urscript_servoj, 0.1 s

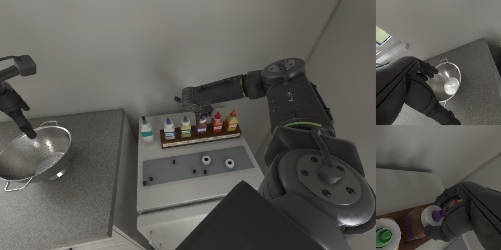R joints 86 65 -115 93 52 -80 124, 486 -475 138, 0 0 -100, 12 -99 0, 33, tips 14 16 104, 20 62 105, 5 62 105, -8 36 47, -18 35 43. L joints 135 23 -116 107 -89 66 -98, 510 31 448, 0 0 -100, -100 0 0, 81, tips 13 10 103, 18 -89 104, 3 -90 105, -11 -90 102, -24 -88 86. Torso joints 870. Base. Head -42 47. Camera 113 -55 690, 51 -45 -73, -67 -75 0
servoj([1.4991, 1.1354, -2.0049, 1.6215, 0.9060, -1.3914, 2.1723]) # right
rq_move(150) # right
set_thumb([0.014, 0.016, 0.104]) # right
set_index([0.020, 0.062, 0.105]) # right
set_middle([0.005, 0.062, 0.105]) # right
set_ring([-0.008, 0.036, 0.047]) # right
set_little([-0.018, 0.035, 0.043]) # right
servoj([2.3549, 0.3997, -2.0177, 1.8590, -1.5565, 1.1599, -1.7134]) # left
rq_move(0) # left
set_thumb([0.013, 0.010, 0.103]) # left
set_index([0.018, -0.089, 0.104]) # left
set_middle([0.003, -0.090, 0.105]) # left
set_ring([-0.011, -0.090, 0.102]) # left
set_little([-0.024, -0.088, 0.086]) # left
set_torso([0.870])
set_base([0.000, 0.000, 0.0000])
set_head([-0.7278, 0.8194])

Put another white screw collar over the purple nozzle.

servoj([1.5292, 1.1482, -2.0459, 1.6413, 0.8888, -1.3513, 2.1372]) # right
rq_move(149) # right
set_thumb([0.013, 0.016, 0.104]) # right
set_index([0.020, 0.063, 0.105]) # right
set_middle([0.005, 0.063, 0.105]) # right
set_ring([-0.009, 0.035, 0.047]) # right
set_little([-0.018, 0.035, 0.042]) # right
servoj([2.3557, 0.4001, -2.0169, 1.8579, -1.5547, 1.1609, -1.7152]) # left
set_base([0.000, 0.000, -0.0002])
set_head([-0.7263, 0.8176])
